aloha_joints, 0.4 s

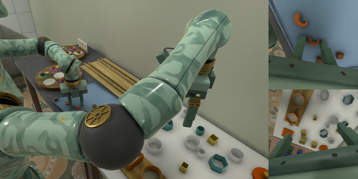R joints 155 62 -125 79 -120 134 -167, 497 -471 294, -1 0 -100, 77 64 0, 110. L joints 89 18 -87 114 116 -116 23, 400 20 25, -1 0 -100, 93 -37 -1, 37. Torso joints 216. Base. Camera 117 -653 634, 56 58 -59, 74 -67 5
[1.557, 0.306, -1.516, 1.997, 2.025, -2.030, 0.405, 0.34, 2.711, 1.074, -2.187, 1.379, -2.095, 2.346, -2.917, 1.00, 0.216, 0.000, 0.000, 0.000]

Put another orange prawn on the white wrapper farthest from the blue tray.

[1.537, 0.307, -1.521, 1.990, 1.997, -2.024, 0.394, 0.34, 2.711, 1.074, -2.187, 1.380, -2.095, 2.346, -2.917, 1.00, 0.216, 0.000, 0.000, 0.000]
